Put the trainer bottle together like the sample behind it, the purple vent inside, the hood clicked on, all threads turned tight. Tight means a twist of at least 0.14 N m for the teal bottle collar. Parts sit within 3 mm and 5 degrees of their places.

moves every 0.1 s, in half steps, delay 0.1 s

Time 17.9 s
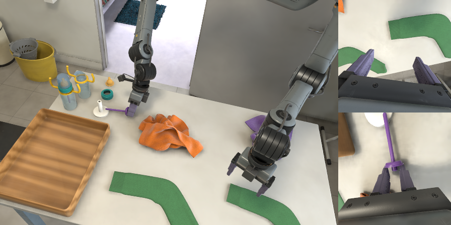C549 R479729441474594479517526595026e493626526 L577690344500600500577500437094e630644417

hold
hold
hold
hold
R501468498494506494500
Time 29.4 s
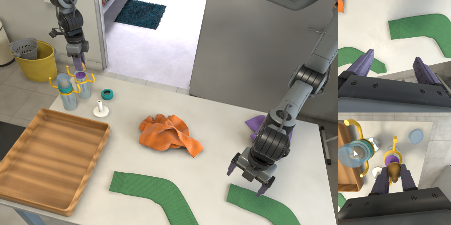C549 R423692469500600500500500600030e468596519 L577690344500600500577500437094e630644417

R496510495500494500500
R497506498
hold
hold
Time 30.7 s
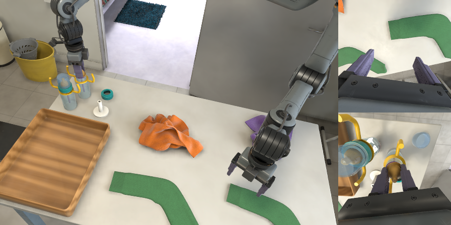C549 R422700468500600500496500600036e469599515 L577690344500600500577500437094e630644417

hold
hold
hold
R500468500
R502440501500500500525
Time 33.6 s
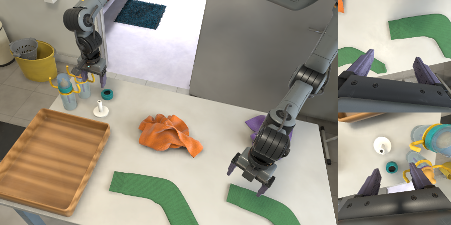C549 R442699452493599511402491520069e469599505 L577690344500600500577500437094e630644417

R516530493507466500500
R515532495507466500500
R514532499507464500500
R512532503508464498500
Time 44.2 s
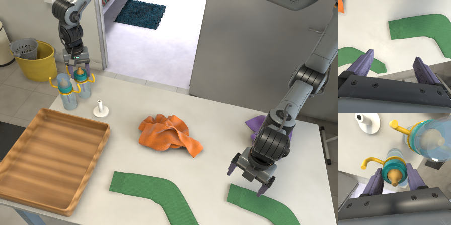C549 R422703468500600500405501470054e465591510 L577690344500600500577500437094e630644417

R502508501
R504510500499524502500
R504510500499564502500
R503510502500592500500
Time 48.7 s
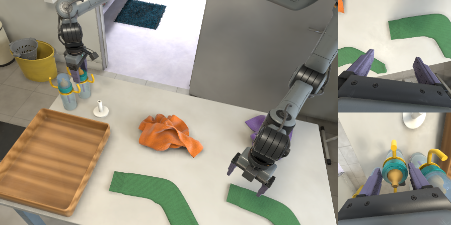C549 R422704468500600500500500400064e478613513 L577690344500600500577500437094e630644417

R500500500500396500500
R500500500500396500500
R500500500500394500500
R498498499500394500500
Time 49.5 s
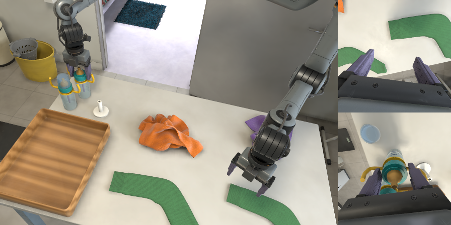C549 R422704468500600500600500504064e473606514 L577690344500600500577500437094e630644417

R500500500500396500500
R501500498500396500500
R500500500500394500500
R500500500500394500500
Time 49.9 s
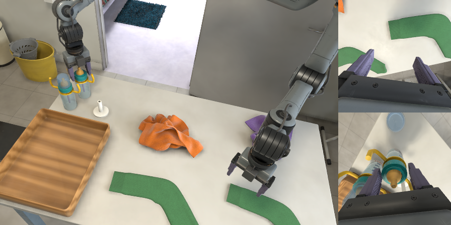C549 R422704468500600500566500575064e471602513 L577690344500600500577500437094e630644417

R500500500500396500500
R500500500500396500500
R500500500500418500500
R500500500500462500500
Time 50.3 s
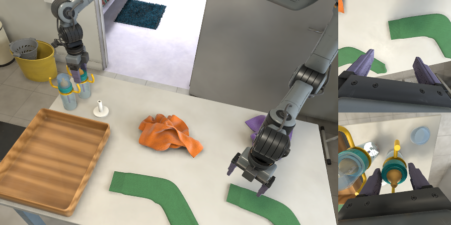C549 R422704468500600500499500600064e469600512 L577690344500600500577500437094e630644417

hold
R499500502500500500500
R499500502500500500479
R500500500
hold
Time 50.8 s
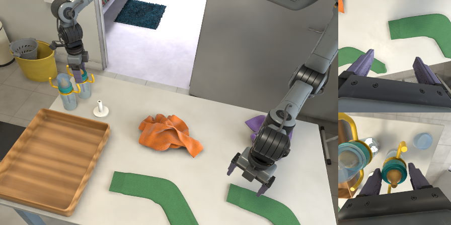C549 R422704468500600500495500600061e469599512 L577690344500600500577500437094e630644417

hold
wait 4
R502506501
R504510500500508500500
R504510500500544500500
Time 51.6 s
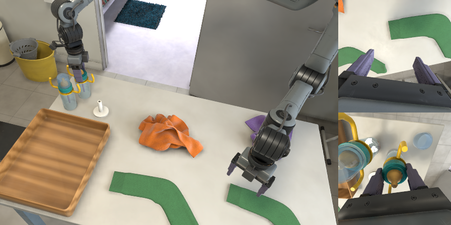C549 R422704468500600500496500600053e469600512 L577690344500600500577500437094e630644417

R504510500500584500500
R504510500500602500500
R504510500500606500500
R504510500500606500500
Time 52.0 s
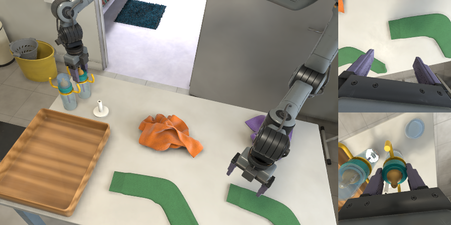C549 R422704468500600500554500584053e471602513 L577690344500600500577500437094e630644417

R504510500500608500500
R503510502500606500500
R504510500500606500500
R504510500500608500500
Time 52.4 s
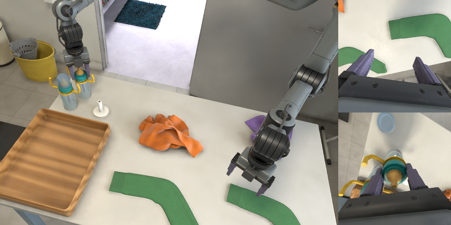C549 R422704468500600500598500519053e473606513 L577690344500600500577500437094e630644417

R504510500500606500500
R503510502500606500500
R503510502500608500500
R503510502500608500500
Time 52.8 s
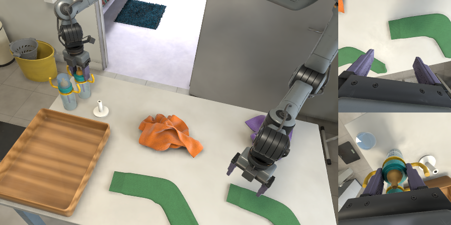C549 R422704468500600499582500442053e475609513 L577690344500600500577500437094e630644417

R504512500500602500500
R506518501502578501500
R508524502500552500500
R510526503500542500500
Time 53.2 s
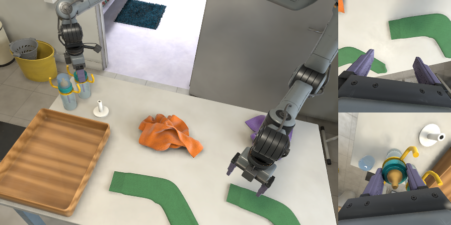C549 R422704468500600500530500405053e477612513 L577690344500600500577500437094e630643417

R511526502501538498500
R511526502501538498500e504506493
R511524502500538500500
R511522502500536500500
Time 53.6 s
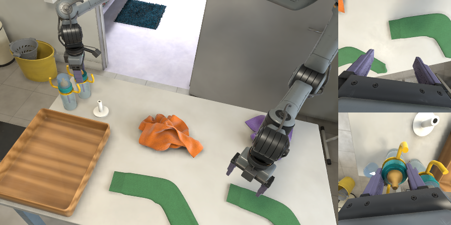C549 R422705468499600500501500400053e478613513 L577690344500600500577500437094e630644417

R511522502501540498500
R511524502501554498500
R512524503500566500500
R512526503500564500500
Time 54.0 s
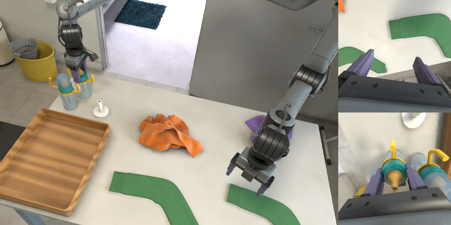C549 R422705468500600500467500406052e480615512 L576690344500600500577500437094e630644417

R511524502498554499500
R508512502498532499500
R503502502500512500512
R502498501
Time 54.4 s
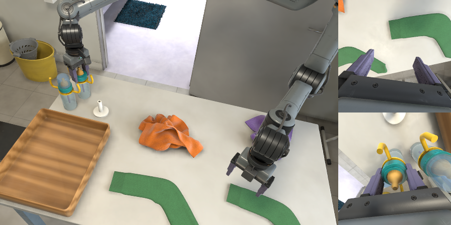C549 R422705468499600500439499420052e481616512 L577690344500600500577500437094e630644417

R500496500
R498494499
hold
hold
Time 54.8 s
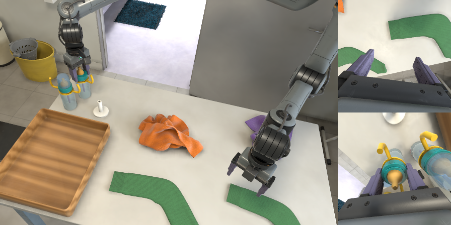C549 R422704468499600500439500421064e480616512 L577689344500600500577500437094e630644417

hold
hold
hold
R500466500500498500500
R498434503502496501500
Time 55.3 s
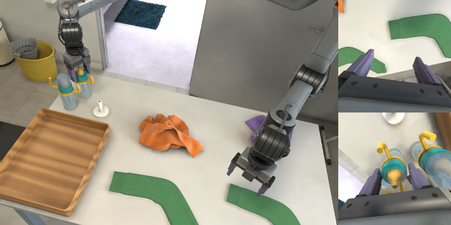C549 R423701468500600500439500420064e480616513 L577690344500600500577500437094e630644417

R490438517502488504500
R485458533501480505500
R479478559503474507500
R469490579502470508500
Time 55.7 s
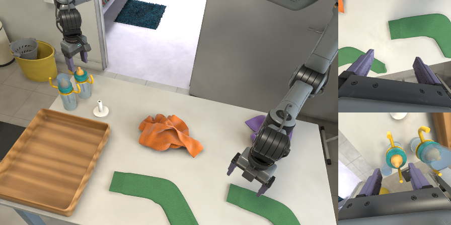C549 R419691475495600501451499413064e479613521 L577690344500600500577500437094e630644417

R466506580504466509500
R471522569504466509500
R480544546504466509500
R485562529503466511500
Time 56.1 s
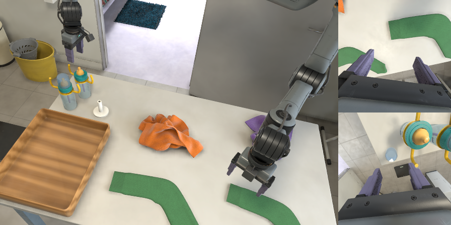C549 R413696490488599502475499403064e480611532 L577690344500600500577500437094e630644417

R492580514503468511500
R497588505503468511500
R499582497502472508500
R499566497501478505500
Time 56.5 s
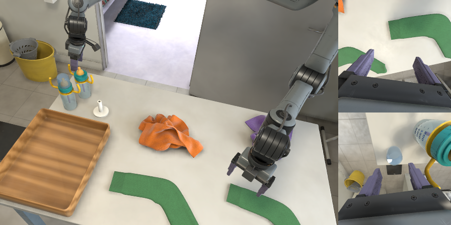C549 R412714492481598500499500400064e483615531 L577690344500600500577500437094e630644417

R499536497500488504500
hold
hold
hold
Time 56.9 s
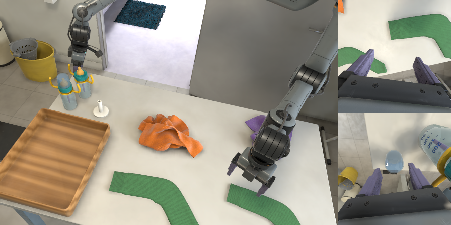C549 R412718492479598499504500400064e483616529 L577690344500600500577500437094e630644417

R500524500
R502548501
R504548498
R501534498
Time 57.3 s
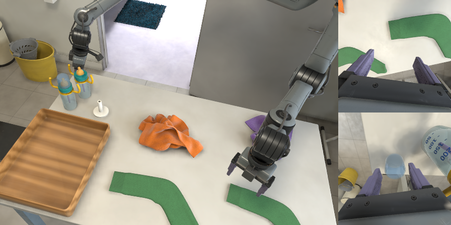C549 R412726492479598499504500400064e484618524 L577690344500600500577500437094e630644417

R498518499502500501500
hold
hold
R499500502500500500476
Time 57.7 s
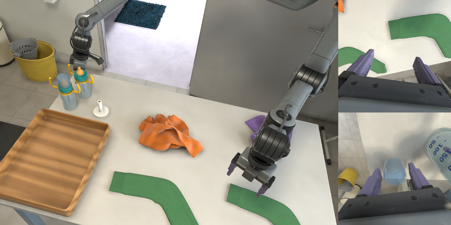C549 R412728492479598500504500400064e484619521 L577690344500600500577500437094e630644417

hold
hold
hold
hold
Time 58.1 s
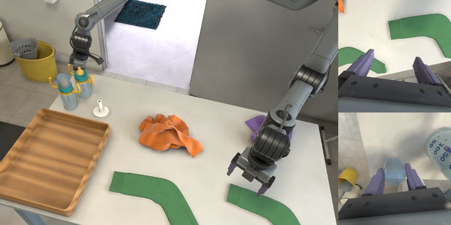C549 R412728492479598499504500400049e484619521 L577690344500600500577500437094e630644417

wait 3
R501466498500496500500
R501432498500490500500
R498412503500484500500
R498406499498480499500e485458561
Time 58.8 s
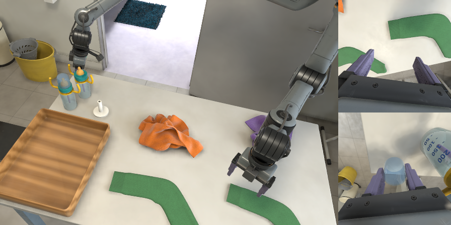C549 R412718492479598499509501400049e483615532 L577690344500600500577500437094e630644417

R499402497500478500500
R500402500501478498500
R503404495501476498500
R506410485500474500500
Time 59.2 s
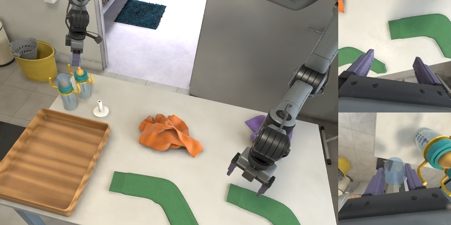C549 R412697492479598495526501403049e480605542 L577690344500600500577500437094e630644417

R516430461500476500500
R528452437499476497500
R534476423499478497500
R534490423500480500500
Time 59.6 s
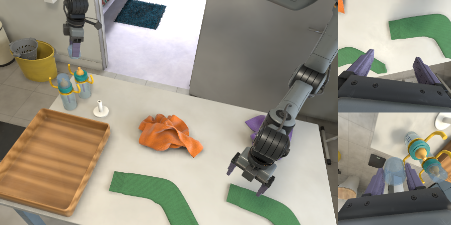C549 R416684481481598491543500410049e478603540 L577690344500600500577500437094e630644417

R527496439500484500500
R517498459500490500500
R510500476500494500500
R508500486
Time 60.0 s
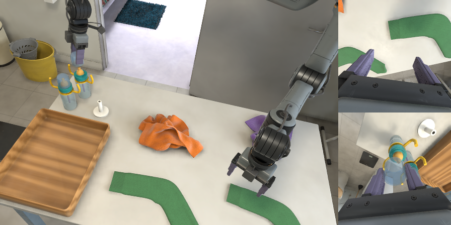C549 R422683470482598490552501415049e477606535 L577690344500600500577500437094e630644417

R504500493
hold
hold
hold
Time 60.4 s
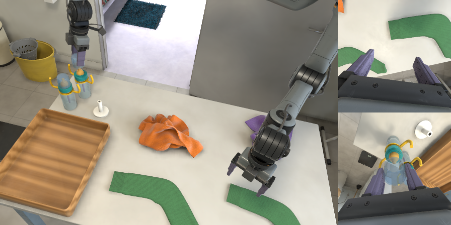C549 R422683468482598489553500415049e477606535 L577690344500600500577500437094e630644417

R500508500
R500520500
R500536500
R500546500
R500544500
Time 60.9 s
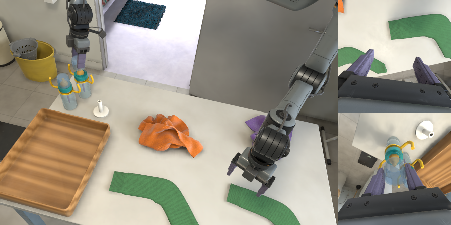C549 R422689468482598489553500415049e479609534 L577690344500600500577500437094e630644417

R500534500
R500518500
hold
hold
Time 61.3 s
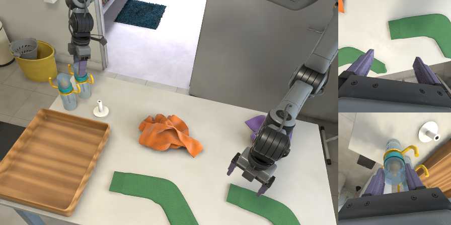C549 R422695468482598489553500415049e479610533 L577690344500600500577500437094e630644417

R502508501
R506518501
R509524501
R512530503
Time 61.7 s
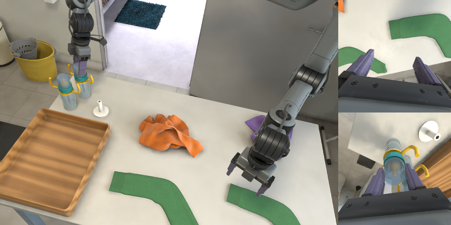C549 R422695468482598489553500415049e480610533 L577690344500600500577500437094e630643417

R512530503
R512528503
R508514502
R503500502
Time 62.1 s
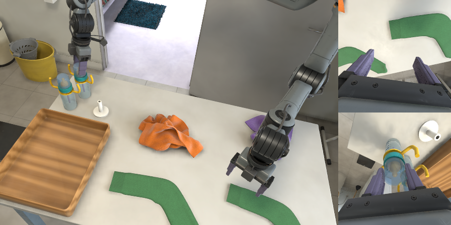C549 R422695468481598489553500415048e480610534 L577690344500600500577500437094e630644417

R502494501
R500490500
hold
hold
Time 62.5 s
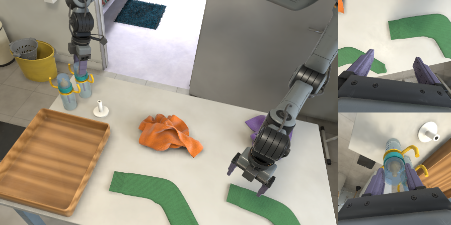C549 R422694468482598489553500415048e479610533 L577690344500600500577500437094e630644417

R500500500
hold
hold
R500504500
R500510500500500500519
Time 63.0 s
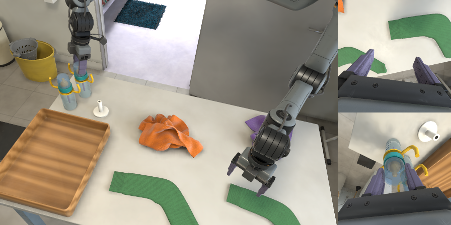C549 R422694468482598489553500415048e479610533 L577690344500600500577500437094e630644417

hold
hold
hold
hold
